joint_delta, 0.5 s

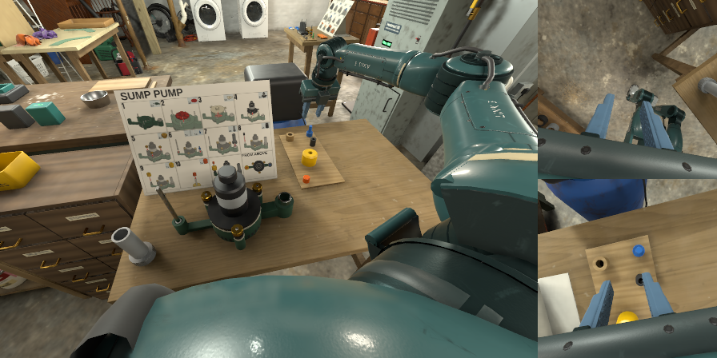R joints 97 60 -102 66 -91 72 25, 574 -502 137, 27 -9 -96, -33 -94 0, 40. L joints 127 83 -102 115 -75 110 -129, 339 391 265, 0 0 -100, 29 -96 0, 36. Torso joints 358. Base. Head -31 47. Camera 98 -41 486, 59 -35 -73, -51 -86 0

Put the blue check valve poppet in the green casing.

R426408522269551453358500 B500500500
